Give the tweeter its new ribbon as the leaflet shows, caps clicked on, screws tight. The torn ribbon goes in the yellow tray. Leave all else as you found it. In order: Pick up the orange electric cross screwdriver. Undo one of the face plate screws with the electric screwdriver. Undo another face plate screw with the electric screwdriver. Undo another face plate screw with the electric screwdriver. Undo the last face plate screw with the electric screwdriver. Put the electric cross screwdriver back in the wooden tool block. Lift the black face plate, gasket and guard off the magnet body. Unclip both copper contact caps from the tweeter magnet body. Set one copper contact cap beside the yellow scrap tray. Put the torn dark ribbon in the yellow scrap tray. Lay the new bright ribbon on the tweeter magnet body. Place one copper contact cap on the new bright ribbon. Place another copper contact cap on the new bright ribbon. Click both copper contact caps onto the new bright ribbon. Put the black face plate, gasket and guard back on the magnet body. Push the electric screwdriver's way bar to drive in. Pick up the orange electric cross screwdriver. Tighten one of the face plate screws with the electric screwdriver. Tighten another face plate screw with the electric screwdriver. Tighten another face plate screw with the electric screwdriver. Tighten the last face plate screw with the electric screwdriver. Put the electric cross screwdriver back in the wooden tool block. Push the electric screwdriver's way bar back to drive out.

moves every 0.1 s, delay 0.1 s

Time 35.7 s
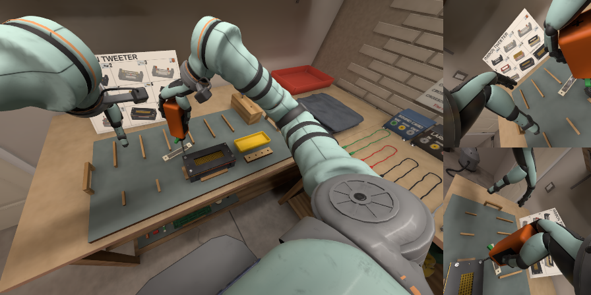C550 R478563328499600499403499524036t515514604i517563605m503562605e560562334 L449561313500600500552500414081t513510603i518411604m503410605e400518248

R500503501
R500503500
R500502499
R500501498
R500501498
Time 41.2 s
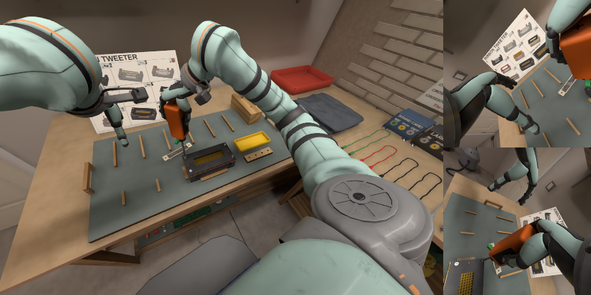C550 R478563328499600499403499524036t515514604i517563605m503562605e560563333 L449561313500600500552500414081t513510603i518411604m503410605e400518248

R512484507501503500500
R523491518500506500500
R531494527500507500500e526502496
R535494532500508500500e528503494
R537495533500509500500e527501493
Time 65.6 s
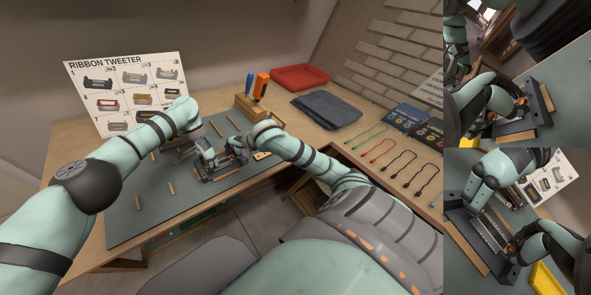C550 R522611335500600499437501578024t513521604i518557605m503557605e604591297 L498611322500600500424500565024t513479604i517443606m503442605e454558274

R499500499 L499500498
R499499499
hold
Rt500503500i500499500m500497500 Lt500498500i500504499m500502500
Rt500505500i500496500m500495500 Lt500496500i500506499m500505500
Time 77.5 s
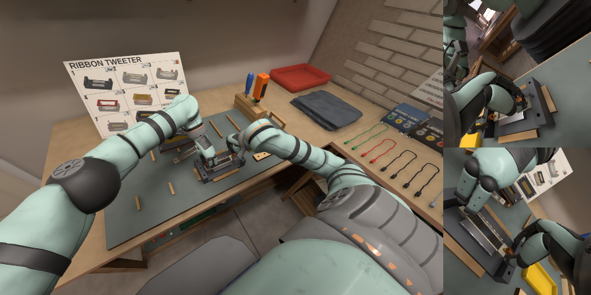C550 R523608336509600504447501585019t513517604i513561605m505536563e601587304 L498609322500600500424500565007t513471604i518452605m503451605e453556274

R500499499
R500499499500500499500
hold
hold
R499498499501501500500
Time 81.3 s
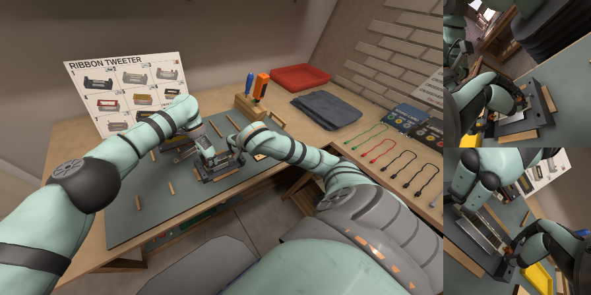C550 R523608337514599507453500588019t513517604i513561605m505536563e599587306 L498609322500600500424500565006t513470604i518451605m503451605e453556274

hold
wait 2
R500499499500501499500
hold
R499498499
R499498499501501500500
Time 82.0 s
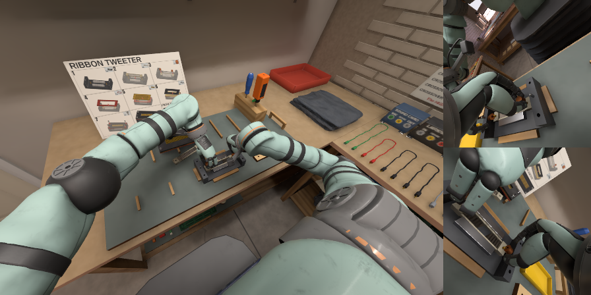C550 R523609337515599507454501589019t513517604i513561605m505536563e598587307 L498609322500600500424500565006t513470604i518451605m503451605e453556274

hold
hold
R500498498500500499500
Lt500484494
hold
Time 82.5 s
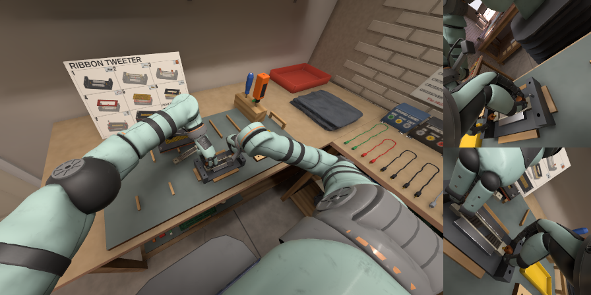C550 R523609337516599507455501589019t513517604i513561605m505536563e598587307 L498609322500600500424500565006t513470604i518451605m503451605e453556274

R500499499501501500500
hold
Rt500505500i500496500m500500499
Rt500502500i500499500m500500499
Rt500502500i500498500
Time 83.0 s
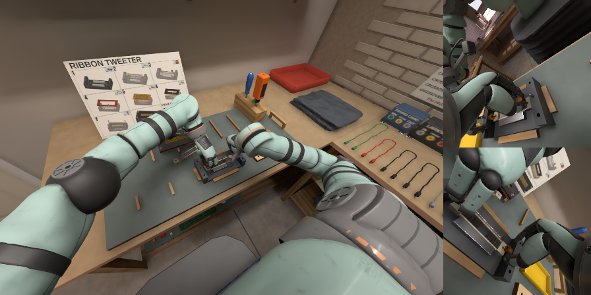C550 R523609337516598508456500590018t513518604i513560605m505536562e598588307 L498609322500600500424500565007t513470604i518451605m503451605e453556274

Rt500505499i500494499m500500499
Rt499500500i500499500m500500501
Rt500504499i500496499m500500499
Rt500499501i500502501m500500501
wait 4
R499501498500501500500 Lt501487496i500507498
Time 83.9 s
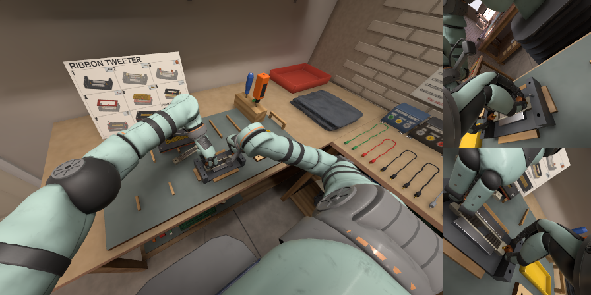C550 R523609337516598508456500590014t513521605i513558606m505536562e598588307 L498609322500600500424500565007t513470604i518451605m503451605e453556274

R500504498 Lt500489496i500506498m500506497
R500505499500501500500 Lt500490497i500505499
R500504499 Lt500492498i499504499m500505498
Lm501505498
Lt500493497i499503498
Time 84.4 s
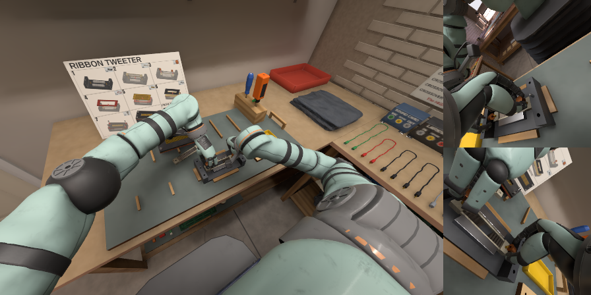C550 R524612337516598507457500590014t513521605i513558606m505536562e598589305 L498609322500600500424500565007t513471604i518451605m503451605e453556274

Lm501504498
Rt500506500i500494500 Lt500493498i500503499
hold
Rt500506500i500493500
Rt499506500i500493500
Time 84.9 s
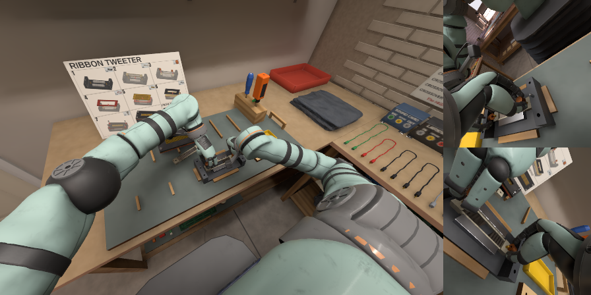C550 R524612337516598507457500590007t513526605i513554606m505536562e598589305 L498609322500600500424500565008t513472604i518451605m503451605e453556274

Rt500505500i501493500
Rt500504498i501495498
Rt501508497i501491496m500500498
Rt502512496i502488495m500500497
hold
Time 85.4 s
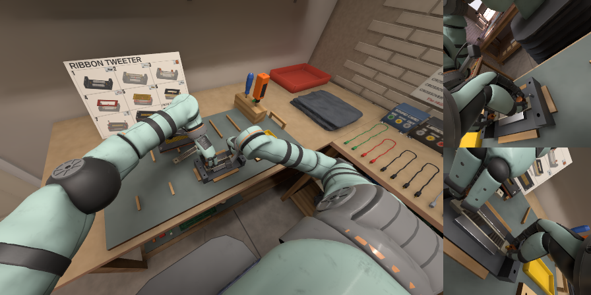C550 R524612337516598507457500590003t513527605i513550606m505536561e598589305 L498609322500600500424500565008t513472604i518451605m503451605e453556274

R500497499t501512496m500500497
R500495499 L498492497
R500493499t501511496m500500497 L496482496
R500492498 L486478491500497500500
R500490498e497499503 L472482483500494500500
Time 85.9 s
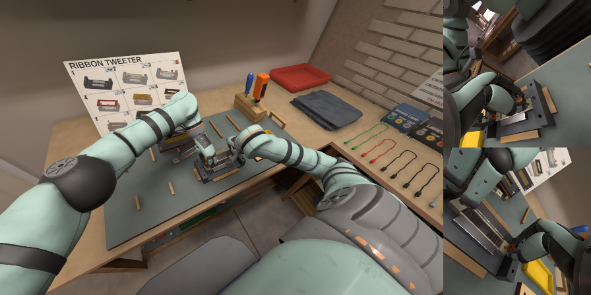C550 R524610337516598507457500590003t513528604i514550606m505537558e598588306 L497606322500600500424499565008t513472604i518451605m503451605e450555275

R498488498m500500498 L461487477500493499500t501492497
R497486498 L456490474499492499500t501491497i499504499e440498483
R497487508501502498500 L455491473499492500500t501490497i499505498m500505498
R497493524502504495500m500501498 L456492473499492500500t500491497
R495498538502506493500 L456492474498492499500
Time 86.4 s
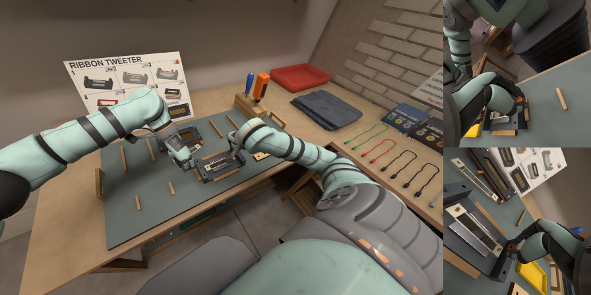C550 R523605340518598508459500591003t513528604i514550606m505537555e594585312 L475598310499600502415499553007t514471604i518450605m503451605e413553264

R494499547503508493500 L455492474498492499500
R494504542503507494500 L455492474499492500500
R496512527503505495500 L455492474499492500500
R498518513 L461492477499493500500
R500522503 L470494482499494500500
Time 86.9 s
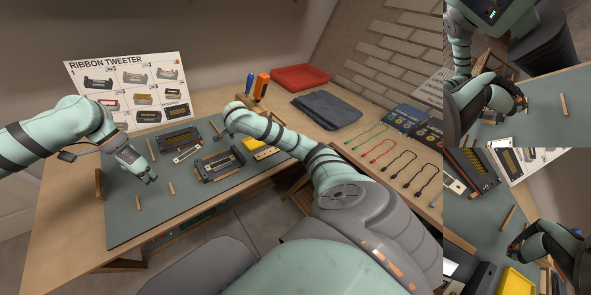C550 R521607359529595508470501595003t513528604i514550606m505538553e586585317 L454595297500600501409499541007t513471604i518451605m503451605e395552248

R501518499501500500500 L482496488
R500508499 L493497494499499500500
Lt499493498i500504499
L499499500t499494498i500503499m501504498
hold
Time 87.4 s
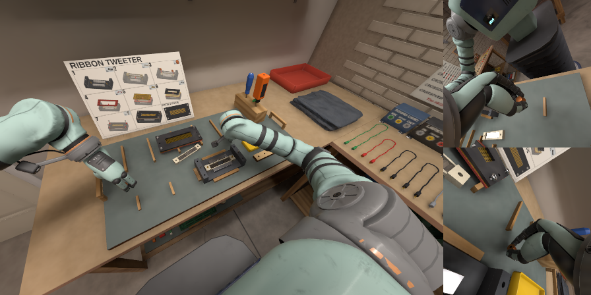C550 R521615361530595509470500595003t513528604i514550606m505538553e586588315 L445593292500600500407500536008t513471604i518450605m503451605e389551240

hold
R500502499
R500505499
R501505499
R501504499
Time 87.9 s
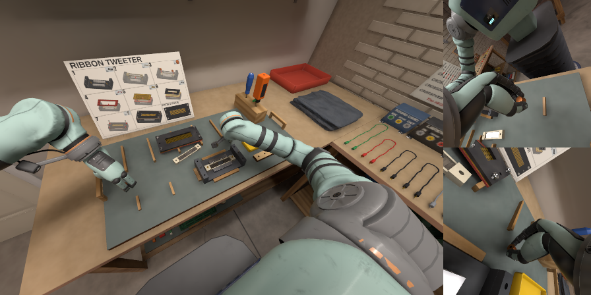C550 R521617361530595509470500595003t513528604i514550606m505538553e586589315 L445593292500600500407500536008t513472604i518451605m504451605e389551240

R500501499
Rt501508498i500492498
Rt500503499i500497499
Rt500499500i501500500 L501499499
Rt500499500i501501500
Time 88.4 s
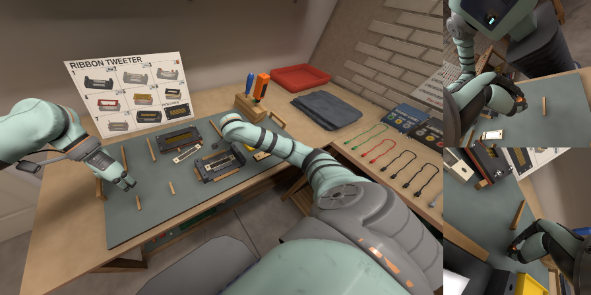C550 R521618361530595509470500595004t513527604i513551606m505538553e586589315 L445594292500600500407500536008t513472604i518451605m504451605e389551240

Rt500498500i500502500
hold
hold
Ri500501500m500500502
Rt500498500i500502500
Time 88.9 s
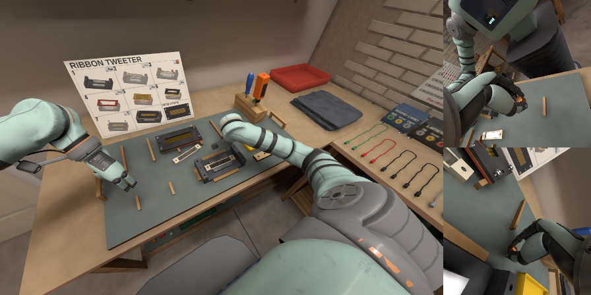C550 R521618361530595509470500595008t513525604i514553606m505538553e586589314 L445594292500600500407500536008t513472604i518451605m504451605e389551240

R500497499i499503499m500499506
Rm500500504
Ri499501500m500501503
Rt500497500i500502500m500500502
Ri500502500m500500502
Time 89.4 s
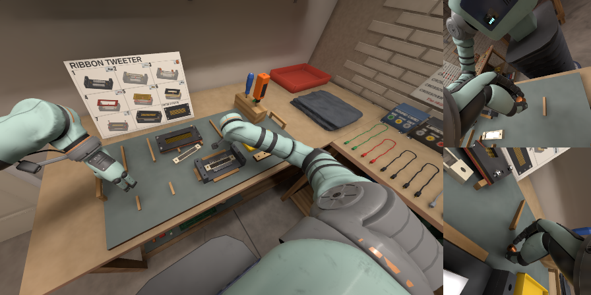C550 R521618361530595509470500595011t513523604i513556605m505537559e586589314 L445594292500600500407500536008t513472604i518451605m504451605e389551240

R500498499500500501500
R501498499498500507500m500500502
R502498499496500513500
R503498499495500515500
R504498500495500516500
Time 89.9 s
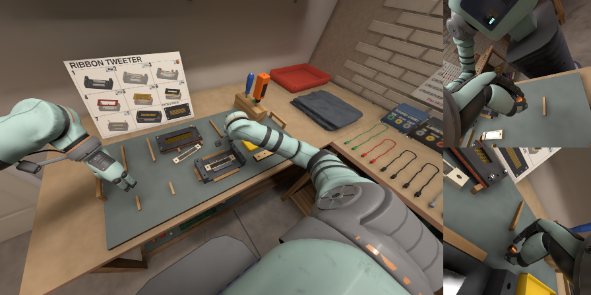C550 R521618361515599504470500595014t513521604i513558605m505537562e591588312 L445594292500600500407500536008t513472604i518451605m504451605e389551240

R503498500495500517500m500500501
R503498500495500518500
R503499500495500518500
R503499500495500517500
R502499499495500517500
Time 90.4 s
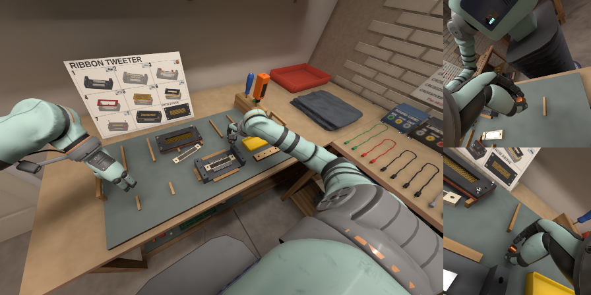C550 R522618361482598494470500595014t513521604i513558605m505537562e600588304 L445594292500600500407500536008t513472604i518451605m504451605e389551240

R502499499495501517500e507510484
R503499500495501517500
R503499500495500517500
R502500499495500517500
R502500499495500517500
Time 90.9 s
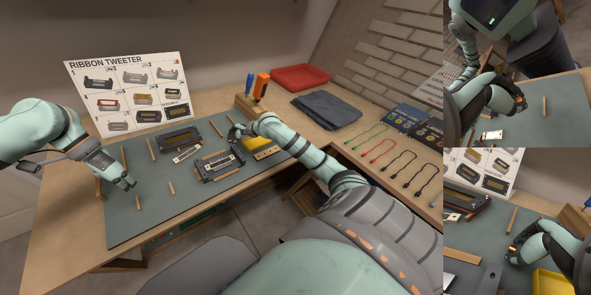C550 R522618361451586484470501595014t513521604i513558605m505537562e604592296 L445593292500600500407500536008t513472604i518451605m504451605e389551240

R502500500495500517500
R502500500495500517500
R502500499496500515500
R502500499497501513500
R501499499498501508500
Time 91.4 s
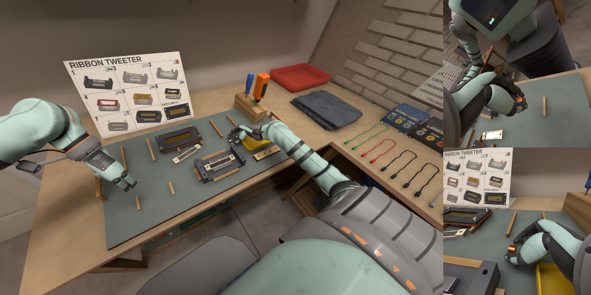C550 R523618361429566478470500595014t513521604i513558605m505537562e604597289 L445593292500600500407500536008t513472604i518451605m504451605e389551240

Lt501493498m500503499
hold
hold
R500499499500498500500
R501499499500496500500t500502500i500498500
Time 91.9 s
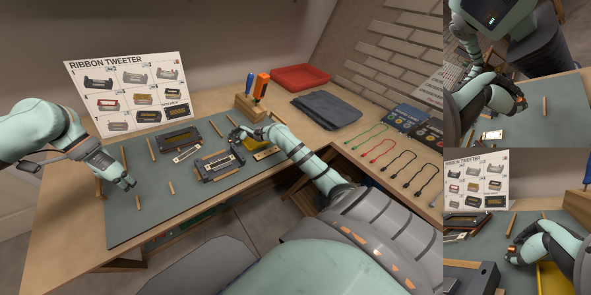C550 R523618362427564477470500595014t513521604i513558605m505537562e604598289 L445593292500600500407500536008t514471604i518450605m503451605e389551240

R501498499500497500500t500505500i500496500
Ri500496500
R500498499t500504500i500496500
Rt500504500i500496500
Rt500504500i500496500
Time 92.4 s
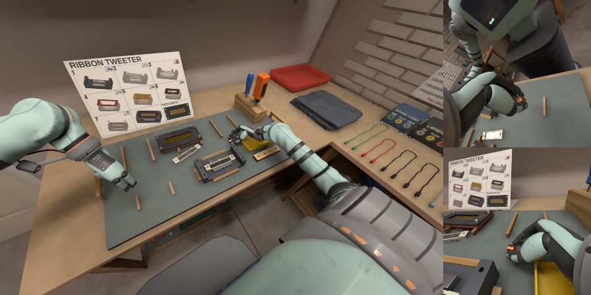C550 R523618362428564475467500594006t513526604i513553605m505537562e604597290 L445593292500600500407500536008t514471604i518450605m503451605e389551240

Rt500504500i501495500
Rt500502499i501497499
Rt500506498i501494498m500500498
Rt501510496i501491496m500500497
Ri501491497
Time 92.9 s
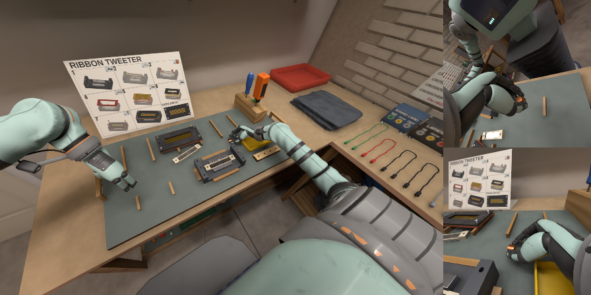C550 R523618362428564475467500594004t513528604i513551605m506537561e604597290 L445593292500600500407500536008t514471604i518450605m503451605e389551240

R500496498501500498500t501510497i501490497m500500497
R499494498502500494500
R498494498504500489500m500500497
R498494498505500486500 Lt499493498
R498495498505500484500t501510497m500500497e500489513
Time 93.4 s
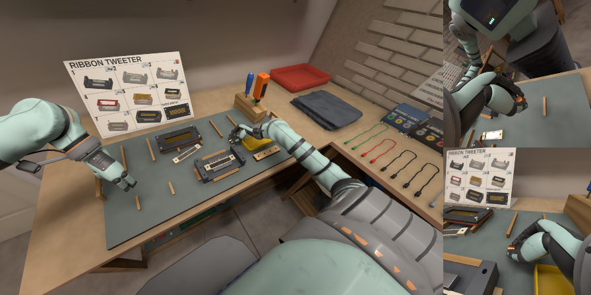C550 R523616361438575478467500594000t514532603i514546604m506537557e606593293 L445593292500600500407500536008t514471604i518450605m503451605e389551240

R498496498506500484500t500505499i501495499
R498495499506499484500t500504499i501496499m500500498
R498495498505499483500t499500500i500499500m500500498
R497495498505500484500i500500499m500500499
R497495498506500484500m500500501
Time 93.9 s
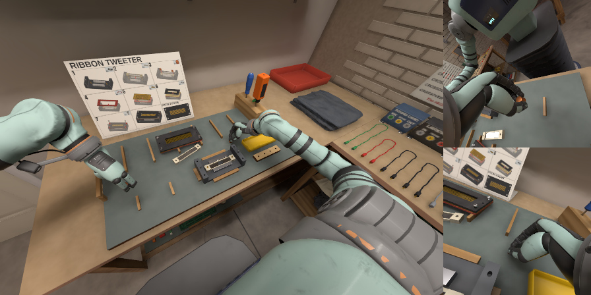C550 R523616361465593487467501594000t513533603i514545604m506537554e605587301 L445594292500600500407500536008t513471604i518450605m503451605e389551240

R497495498506500484500t500501500i500499500
R497496498506500484500t500502500
R498497498506500484500t500503500i500498500
R497498498505500484500t500500501i500501501m500499507
R497499498505500484500t500501501i500499501
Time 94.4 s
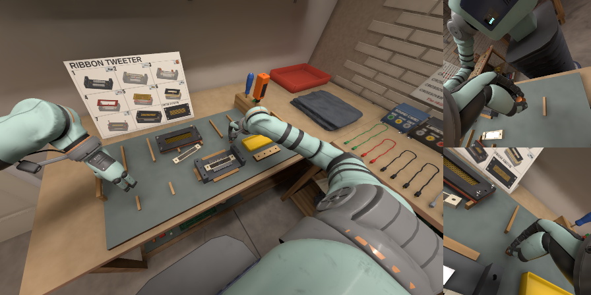C550 R522615361491600497467500594000t513534603i514545604m506537555e601583307 L445594292500600500407500536008t513471604i518450605m503451605e389551240

R497499498506500484500t500502501
R498500497505500486500i500497500
R499500498t500501500i500498500
R500500499500500498500t500505498i501493498m500500499
Rt501508497i502491497m500500498
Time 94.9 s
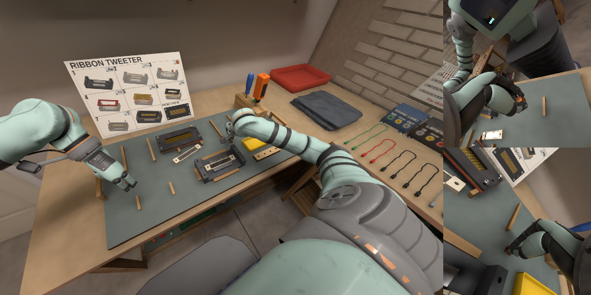C550 R522615361513599505467500595000t513535604i514544606m506536562e594582314 L445594292500600500407500536008t513471604i518450605m503451605e389551240

Rt500507498i501493498m500500497
R500498499500500500500t500506498
R500497499t500503499i500497498m499500500
R501498499500500502500t500499500i500500499m500500502
R502498499498499508500t500491500i499508500m500500503
